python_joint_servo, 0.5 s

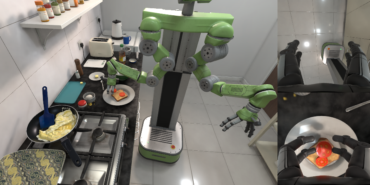R joints 87 -51 68 95 133 131 -145, 96 -483 50, 1 -14 -99, -98 -18 2, 41, tips 18 -29 130, 18 29 131, -18 29 130, -18 -29 131. L joints 41 -39 91 69 124 162 170, 379 371 151, 19 -16 -97, 7 -98 18, 126, tips 18 74 147, 18 -74 147, -18 -74 147, -18 74 147. Torso joints 668. Base. Camera 992 -84 848, -75 -14 -65, -20 98 2
right.servo_j([1.519, -0.889, 1.192, 1.651, 2.317, 2.280, -2.527])
right.gripper.move(0.041)
right.move_thumb(0.018, -0.029, 0.130)
right.move_index(0.018, 0.029, 0.131)
right.move_middle(-0.018, 0.029, 0.130)
right.move_ring(-0.018, -0.029, 0.131)
left.servo_j([0.708, -0.681, 1.591, 1.202, 2.160, 2.827, 2.962])
left.gripper.move(0.126)
left.move_thumb(0.018, 0.074, 0.147)
left.move_index(0.018, -0.074, 0.147)
left.move_middle(-0.018, -0.074, 0.147)
left.move_ring(-0.018, 0.074, 0.147)
torso.move(0.668)
base.move(0.000, 0.000, 0.000)

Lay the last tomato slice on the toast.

right.servo_j([1.512, -0.924, 1.083, 1.726, 2.387, 2.167, -2.449])
right.gripper.move(0.042)
right.move_thumb(0.018, -0.029, 0.131)
right.move_index(0.018, 0.030, 0.131)
right.move_middle(-0.018, 0.027, 0.130)
right.move_ring(-0.018, -0.027, 0.129)
